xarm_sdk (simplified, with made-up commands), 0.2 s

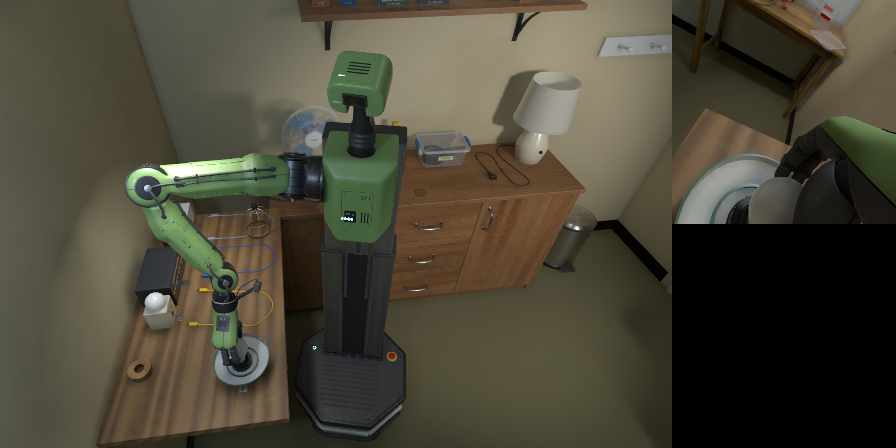R 356 -297 122, -13 2 -99, 99 5 -13, 50, tips 12 14 124, 24 79 125, 6 80 125, -10 41 56. Base. Camera 886 44 1120, -72 -9 -68, -13 99 0
arm.set_servo_cartesian([356.3, -297.5, 121.8, -172.8, -1.6, 92.9])
arm.set_gripper_position(442)
arm.move_thumb(12.0, 14.3, 124.1)
arm.move_index(24.2, 78.9, 125.2)
arm.move_middle(6.4, 79.5, 125.0)
arm.move_ring(-9.8, 41.3, 56.2)
base.move(0.0, 0.0, 0.0)

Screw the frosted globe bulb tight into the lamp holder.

arm.set_servo_cartesian([355.7, -297.2, 118.6, -173.7, -1.0, 114.0])
arm.set_gripper_position(490)
arm.move_thumb(12.3, 11.4, 124.0)
arm.move_index(24.2, 80.9, 125.2)
arm.move_middle(6.5, 80.9, 125.0)
arm.move_ring(-9.8, 41.9, 56.3)
